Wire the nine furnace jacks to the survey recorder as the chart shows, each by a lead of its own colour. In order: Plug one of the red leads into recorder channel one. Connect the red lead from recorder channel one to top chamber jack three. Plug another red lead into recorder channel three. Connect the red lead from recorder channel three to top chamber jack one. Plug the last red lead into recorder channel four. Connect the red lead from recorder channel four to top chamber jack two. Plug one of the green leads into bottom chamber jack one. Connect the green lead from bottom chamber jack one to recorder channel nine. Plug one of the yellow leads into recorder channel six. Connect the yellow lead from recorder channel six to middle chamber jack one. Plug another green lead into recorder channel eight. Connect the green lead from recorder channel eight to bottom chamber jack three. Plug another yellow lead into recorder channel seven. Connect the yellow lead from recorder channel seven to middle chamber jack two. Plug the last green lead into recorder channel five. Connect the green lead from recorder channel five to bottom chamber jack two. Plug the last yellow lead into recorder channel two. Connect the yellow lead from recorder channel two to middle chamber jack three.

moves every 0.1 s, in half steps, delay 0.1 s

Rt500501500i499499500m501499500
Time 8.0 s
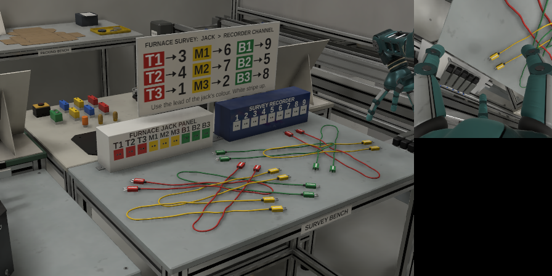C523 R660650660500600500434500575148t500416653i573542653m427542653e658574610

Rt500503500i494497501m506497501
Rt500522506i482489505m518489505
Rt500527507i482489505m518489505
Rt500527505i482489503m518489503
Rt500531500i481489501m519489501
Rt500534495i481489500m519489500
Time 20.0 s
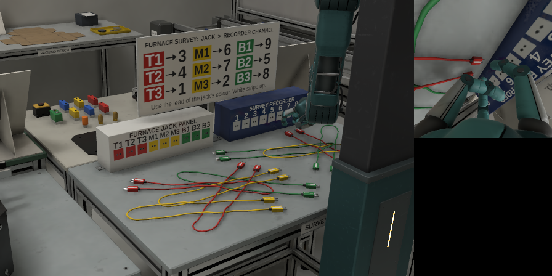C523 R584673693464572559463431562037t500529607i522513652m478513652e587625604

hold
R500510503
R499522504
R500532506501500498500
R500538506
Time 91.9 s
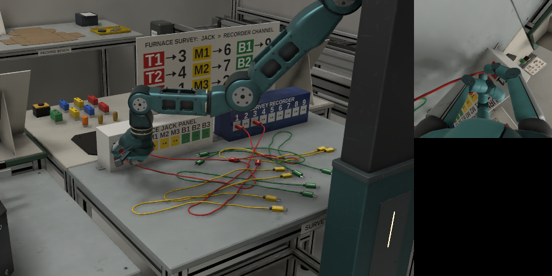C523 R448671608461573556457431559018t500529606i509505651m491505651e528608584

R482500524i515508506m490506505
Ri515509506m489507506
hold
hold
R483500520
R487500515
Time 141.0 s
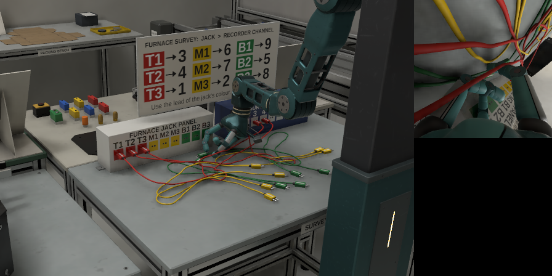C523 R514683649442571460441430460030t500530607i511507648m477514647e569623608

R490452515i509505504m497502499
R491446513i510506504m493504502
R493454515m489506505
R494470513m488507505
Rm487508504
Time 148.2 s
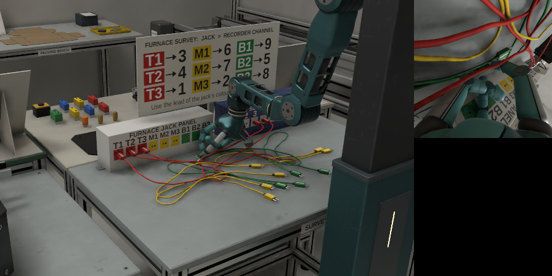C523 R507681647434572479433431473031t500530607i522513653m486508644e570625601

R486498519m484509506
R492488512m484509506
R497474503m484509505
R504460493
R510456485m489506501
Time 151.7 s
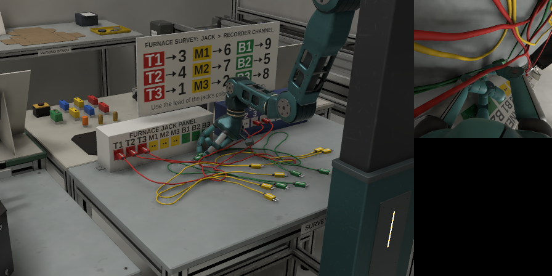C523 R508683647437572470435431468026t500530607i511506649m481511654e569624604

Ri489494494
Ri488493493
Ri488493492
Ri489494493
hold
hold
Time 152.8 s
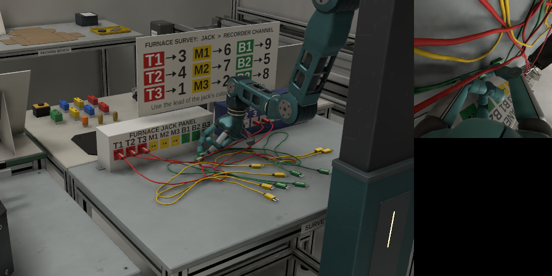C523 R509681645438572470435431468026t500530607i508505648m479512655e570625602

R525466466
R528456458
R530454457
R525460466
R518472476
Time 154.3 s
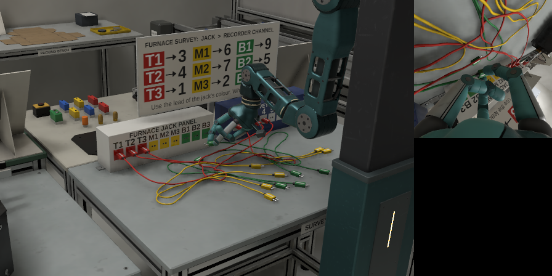C523 R515665633431572494428431494025t500530607i508504647m479512655e581629585

R482486484500574500500
R481492486499574502500
R481498486499574502500
R479502487500574500500
R475508492500570500500
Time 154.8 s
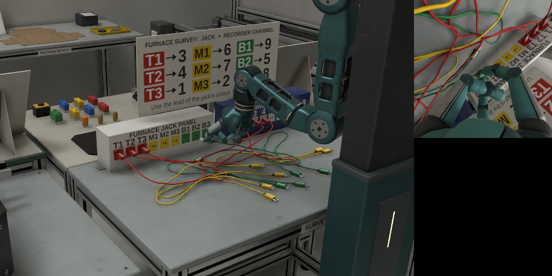C523 R510664630442572538439431539025t500530607i506504646m478513656e586629580

R472514499499564502500
R468520515499548502500
R467524529499532502500
R467524541500516500500
R470522543
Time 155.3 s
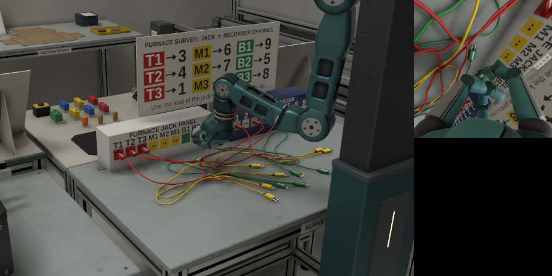C523 R503669635460572557459430559025t500530607i506503646m478513656e577628585

R477514533
R486508519499500502500
R493502508
hold
R500498500
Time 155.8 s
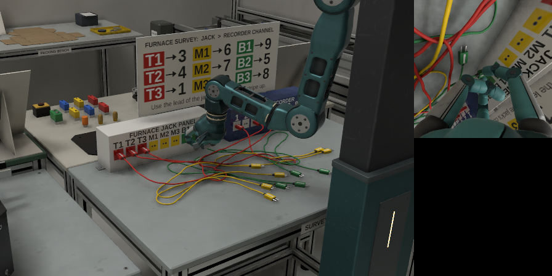C523 R499671640460572557459431559025t500530607i506503646m478513656e573628587

hold
R500500500500502500500
R497500500500508500500
R492498501500518497500
R484496500500532497500
R482496500498540499500
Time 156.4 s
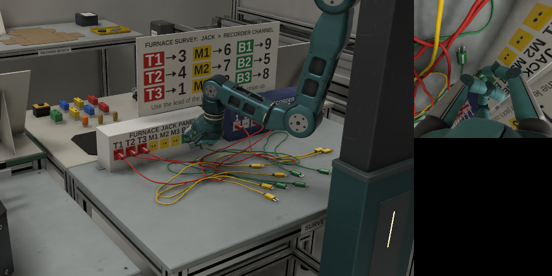C523 R498671640465572560464431562025t500530607i506503646m478513656e571628588

R483496501498536499500
R489496501498526499500
R494498500498514499500
hold
hold
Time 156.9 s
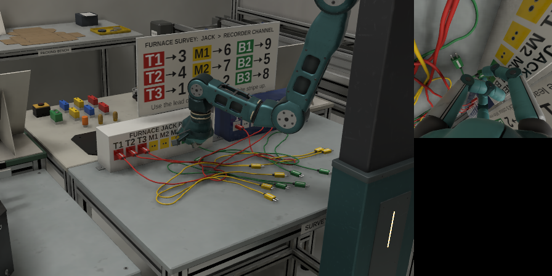C523 R496670640481573566479432570025t500530607i506503646m478513656e563626590

hold
hold
hold
hold
R497500503498502499500
R495500509498504499500
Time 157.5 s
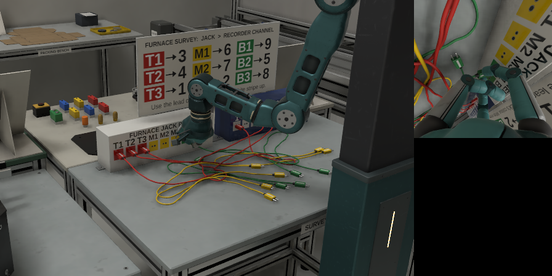C523 R496670640481573565479432570025t500530607i506503646m478513656e563626590

R491500513497504497500
R488502516
R487502518497502500500
R488502516
R487500515
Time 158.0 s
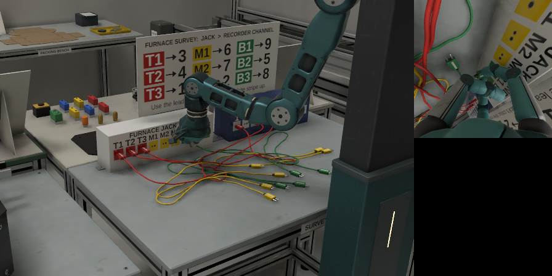C523 R494670643484575564480434572024t500530607i504502644m478513656e559624593

R492504512
hold
hold
hold
Rt500499498
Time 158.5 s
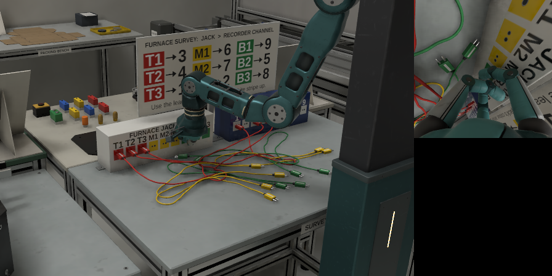C523 R492671645484575564480434572013t500530607i500500642m488507652e558624594

Rt500499497i502501504m491505500
Ri515509509
Rm492505500
Ri513507505
Rt500500501i513507504
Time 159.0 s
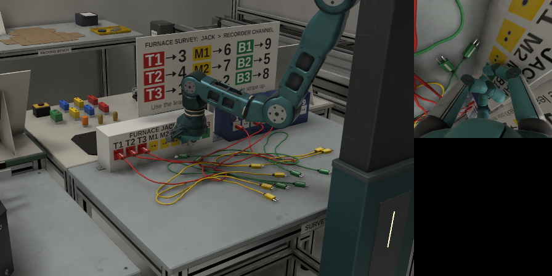C523 R492671645484575564480434572027t500529604i511506649m479512652e558624594

Rt500500502i514508504
Ri514508504
Rt500501502i515509504
Ri516509504
Ri517510504
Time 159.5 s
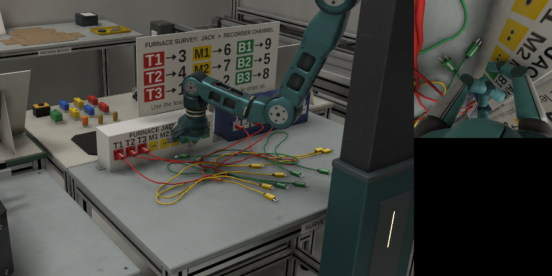C523 R493671645484575564480434572034t500530606i518510652m478513652e558624593

Ri517510504
Ri517510504
hold
R489498506i516509503
R492498503i515509502
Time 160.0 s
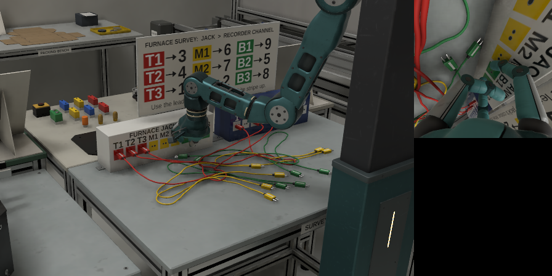C523 R494671644484575564479434572036t500530607i521512653m478513652e559624593

R496498499i514508502
R502492489i513507501
R510486479500500500500i510506501
R518476473500494500500i503502501
R525468468500486500500i494496499
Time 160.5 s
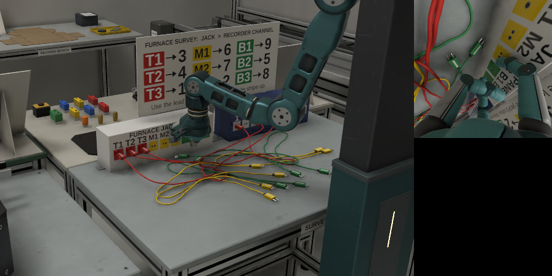C523 R495668641482575564479434572045t500530607i533519654m478513652e562625591

R525468468502470501500i491495499
R519476475503454500500i492495499
R514486483503440500500i495497499
R511494491502434501500
R509502492502430504500
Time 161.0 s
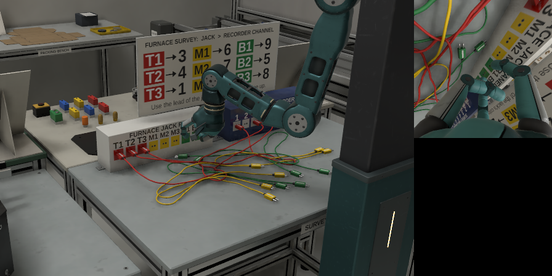C523 R499663634457574552452433556038t500530607i523513653m478513652e573628587

R508508491502430504500
R507516492503430503500
R504524495502434501500
R499532502502448501500
R493534508502464501500
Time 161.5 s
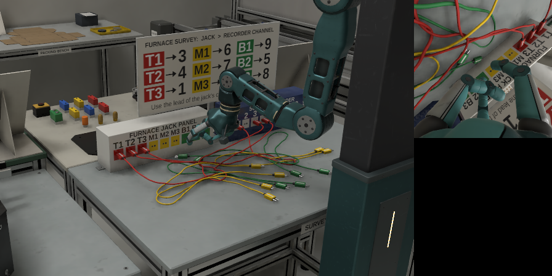C523 R500667632434572520431430521037t500530607i522513653m478513652e578628586

R492530509500480500500
R493524508500490500500
R496514505
R499504502500500500500
hold
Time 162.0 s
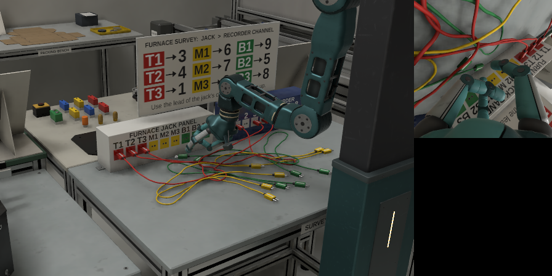C523 R498673634432572514430430514037t500530607i522513653m478513652e577628587

hold
R495504506500504497500
R487508515498506496500
R478514526498510493500
R473520535498512490500
R474526530499512492500
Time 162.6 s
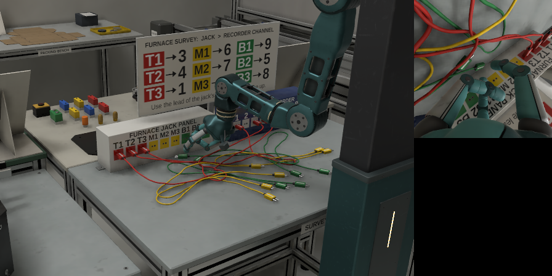C523 R495675637435574517428433518037t500530607i522513653m478513652e571627592

R482526521500508494500
R492526509
R499524504498502499500m499501501
R500522503m496502503
R499516502m494503503
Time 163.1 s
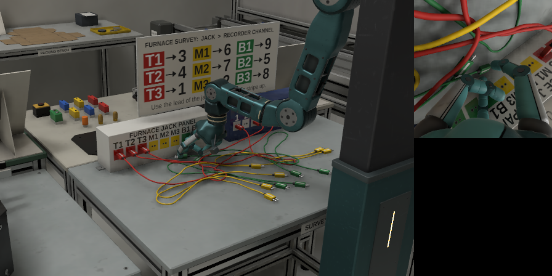C523 R493681641439577519427436523036t500530607i522513653m480512652e567626594

Rm493504503
Rm493504502
Rm493504501
Rm493504500
Rm494504499
R496500505m494503499
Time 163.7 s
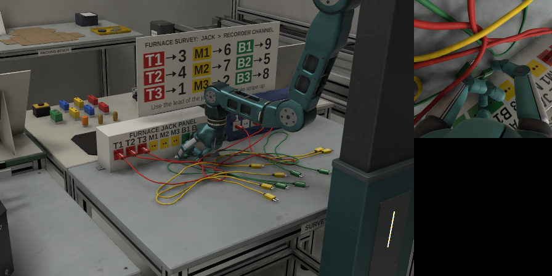C523 R493683641439577519427436523038t500530607i522513652m478513651e567626594

R495498506m495503499
R493498508m495503501
R491498508m494503503
Rm496502504
Rm497502503
Rm496502503
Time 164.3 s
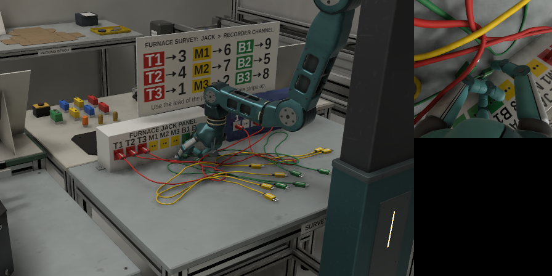C523 R492683641439577519427436523036t500530607i522513652m480512652e567626594

Rm494503504
Ri492495500m496502502
Ri486492495m498501501
Ri484491492m507496500
Ri484491491m512493496
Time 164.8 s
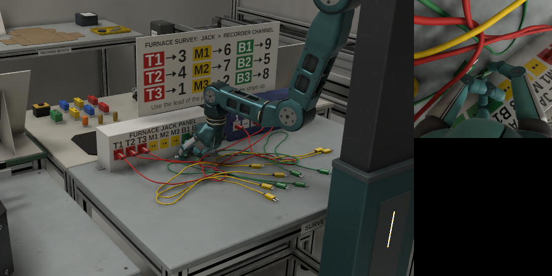C523 R492683641439577520427436523027t500530607i513508650m482510653e567626595

Ri485491491
Ri485491490
hold
hold
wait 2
R498502499
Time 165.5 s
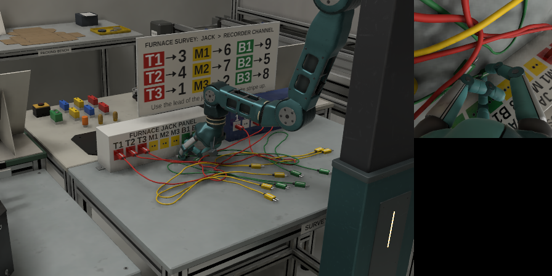C523 R492682642439577520427436523026t500530607i512507649m483510654e567626595

R501498496
R504492490
R509486484
R517478478
R522472472
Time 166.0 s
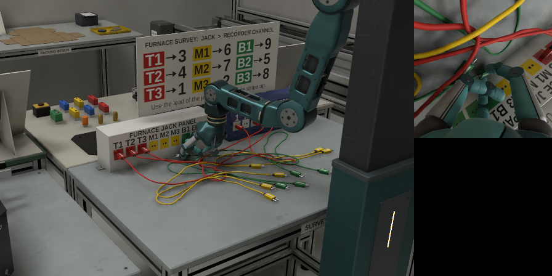C523 R494680639439577519427436523026t500530607i511507649m482510654e569627592

R526462464
R527456460500502500500
R530454462502512501500
R529456467502526504500
R528464477502544504500
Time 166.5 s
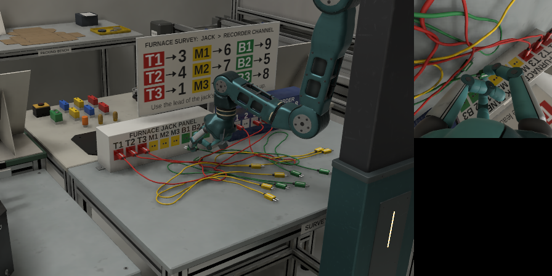C523 R501669630440576525430435529024t500530607i507504647m481511654e577628586

R525474487503558505500
R518486497503564505500
R509498508503560505500
R497512521502546504500
R484520534503532503500
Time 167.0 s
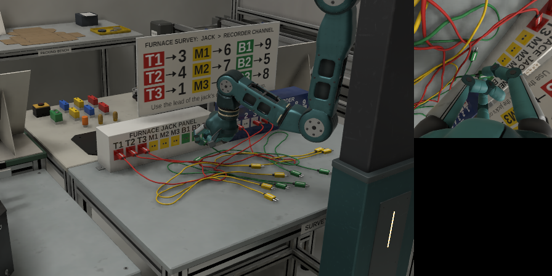C523 R505666630457573553454431556023t500530607i506503645m480511655e580629583

R475522541502516501500
R472520544
R478514534
R486508519
R493502508
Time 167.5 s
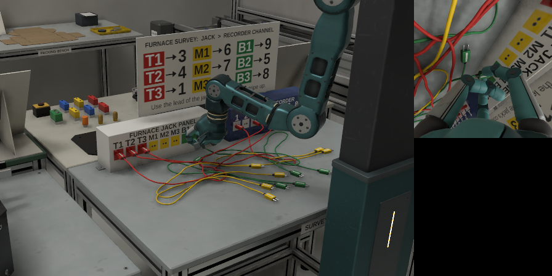C523 R500670639460572557458431559024t500530607i506503645m479512655e574628587

hold
hold
hold
R497506500500496500500
R493512499498488499500
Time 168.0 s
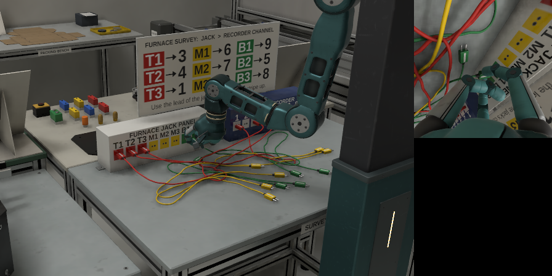C523 R499671640459572556458431558025t500530607i506503645m478513655e573628588

R487522497497478497500
R483528496495470496500
R481532497495466496500
R481532497495466496500
R483530498495470496500
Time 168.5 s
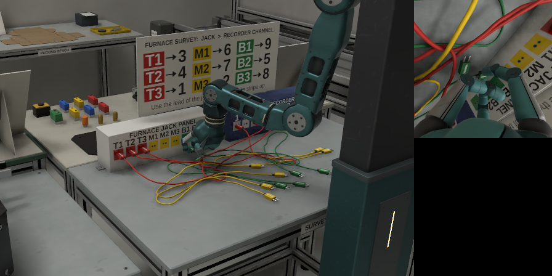C523 R494678639449575542442434548025t500530607i506503645m478513656e570627589

R486526498497476497500
R491520498498486499500
R497512497
R500506500
R500502500
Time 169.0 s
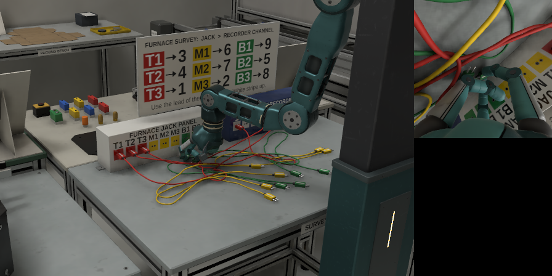C523 R492683638446576535436436542025t500530607i506503645m478513656e569627591

hold
hold
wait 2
Ri509505503m498501498
Ri507504499m493504498
Ri507504499m493504498
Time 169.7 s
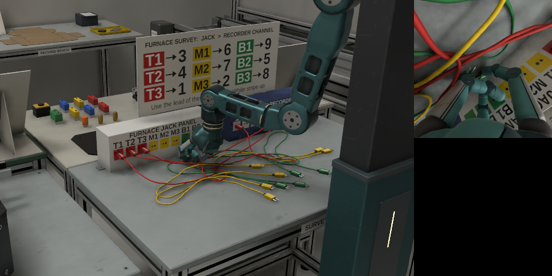C523 R492683638446576535436436542026t500530607i507504645m477513655e569627591

Ri508505500m498501498
Ri512507505m504498499
Ri508504505m505497499
Ri503502504m504498500
Ri501501503
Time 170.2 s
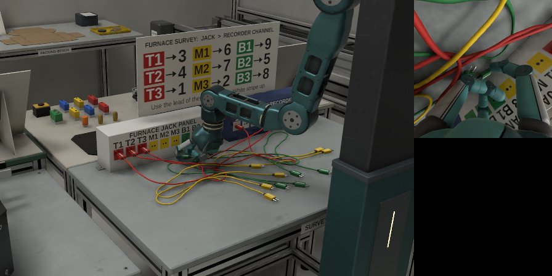C523 R492683638446577535436436542038t500530607i521512649m476514652e569627591

hold
hold
Ri500500501
hold
R500500500500498500500
R502500501500492500500
